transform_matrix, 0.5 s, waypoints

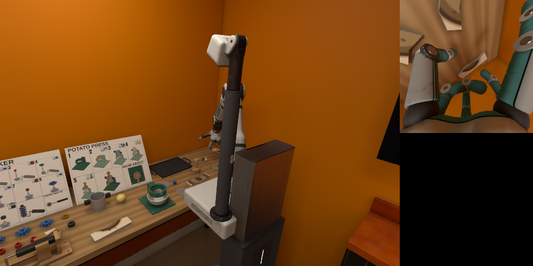R 573 -329 132, 38 -25 -89, 27 -89 36, 69, tips 0 -42 146, 112 -37 129, 24 33 147, -27 36 147, 20 6 93. Base. Camera -562 715 767, 74 -59 -34, -61 -79 5
matrix: 0.883 0.275 0.381 0.573 0.383 -0.890 -0.247 -0.329 0.271 0.364 -0.891 0.132; gripper: 0.069; thumb: 0.000 -0.042 0.146; index: 0.112 -0.037 0.129; middle: 0.024 0.033 0.147; ring: -0.027 0.036 0.147; little: 0.020 0.006 0.093
base: 0.000 0.000 0.000

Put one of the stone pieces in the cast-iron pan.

matrix: 0.878 0.273 0.394 0.573 0.387 -0.889 -0.246 -0.324 0.283 0.368 -0.886 0.127; ring: -0.026 0.036 0.147; little: 0.020 0.007 0.093
